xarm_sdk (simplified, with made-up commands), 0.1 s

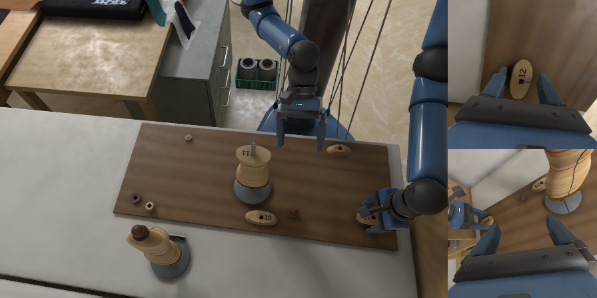R 404 -184 155, 70 -6 -71, -35 -89 -27, 94. L 579 -4 32, -12 -13 -98, -99 8 11, 63. Base. Camera 805 -361 891, -48 -3 -88, 6 100 -6
right.set_servo_cartesian([404.0, -183.6, 155.0, -159.0, -40.5, -35.6])
right.set_gripper_position(846)
left.set_servo_cartesian([578.9, -4.0, 31.7, 173.9, -8.0, -94.0])
left.set_gripper_position(567)
base.move(0.0, 0.0, 0.0)

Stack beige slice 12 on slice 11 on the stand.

right.set_servo_cartesian([403.8, -183.7, 154.7, -159.0, -40.5, -35.6])
left.set_servo_cartesian([579.3, -4.1, 26.6, 174.0, -8.1, -94.0])
left.set_gripper_position(359)
base.move(0.0, -0.1, 0.0)
